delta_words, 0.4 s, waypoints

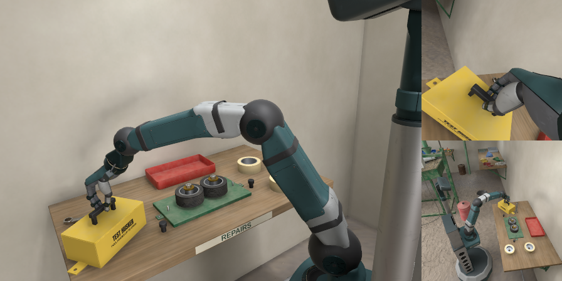R -351 465 794, -3 100 -2, -93 -2 38, 13, tips 14 33 125, 21 62 125, 3 61 126. Base. Camera 1434, -2 34 94, 100 7 0

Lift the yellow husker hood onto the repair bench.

R up 14 tipaway 0 open 25t500488499i500512500m500511499 B500500500
